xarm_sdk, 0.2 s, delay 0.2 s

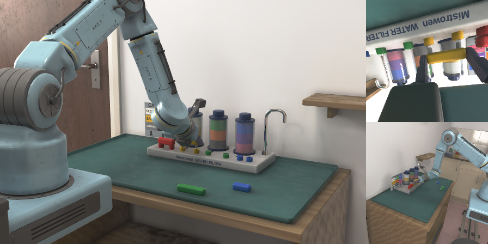R 656 -52 76, 81 0 -58, 0 100 -1, 67. Base. Camera -559 -722 445, 84 50 -22, 51 -86 0
arm.set_servo_cartesian([656.3, -51.9, 76.3, -179.1, 54.6, -179.0])
arm.set_gripper_position(785)
base.move(0.0, 0.0, 0.0)

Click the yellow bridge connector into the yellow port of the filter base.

arm.set_servo_cartesian([657.3, -52.1, 62.5, -178.8, 54.2, -179.2])
arm.set_gripper_position(504)
base.move(0.0, 0.1, 0.0)
